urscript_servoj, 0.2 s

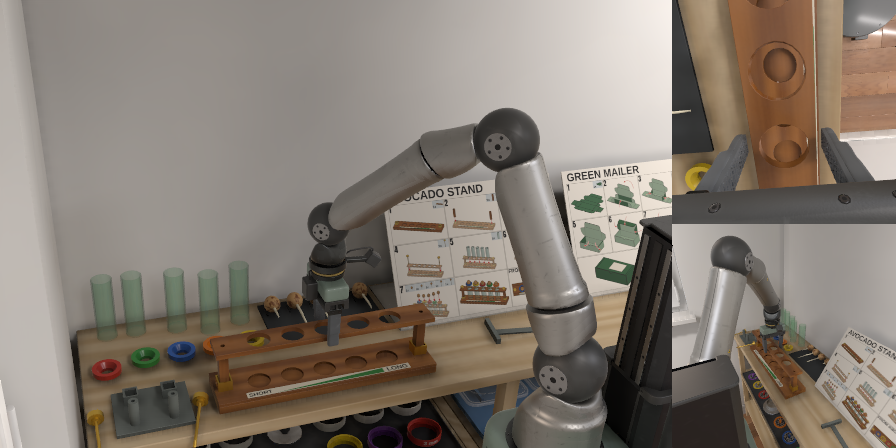R joints 62 20 16 113 -7 48 -42, 341 -339 119, 0 0 -100, -1 100 0, 70. Torso joints 459. Base. Camera 765 865 985, -30 -84 -45, -95 33 3
servoj([1.0795, 0.3483, 0.2808, 1.9679, -0.1295, 0.8442, -0.7364])
rq_move(93)
set_torso([0.459])
set_base([0.000, 0.000, 0.0000])

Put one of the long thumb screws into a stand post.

servoj([1.0819, 0.3369, 0.2826, 1.9616, -0.1237, 0.8612, -0.7413])
